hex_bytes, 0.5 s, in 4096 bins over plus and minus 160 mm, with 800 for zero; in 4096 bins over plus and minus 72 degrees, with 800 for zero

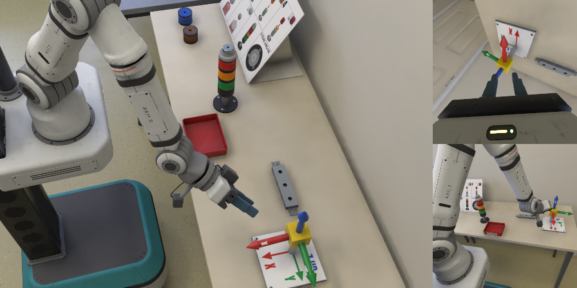R 93 991 543, 75 62 -23, -18 53 83, 32. Camera 1184, 1 81 59, 100 -2 0

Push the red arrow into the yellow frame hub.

8048077CB800800800B5F
